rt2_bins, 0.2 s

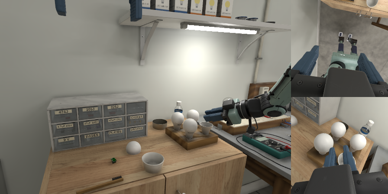R 578 -286 133, 81 43 -40, 58 -70 42, 19. L 323 167 442, 0 0 -100, 0 -100 0, 94. Camera 46 206 380, 90 -36 -25, -36 -93 1

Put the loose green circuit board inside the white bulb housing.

0 127 134 129 128 130 127 203 128 128 128 128 128 128 0
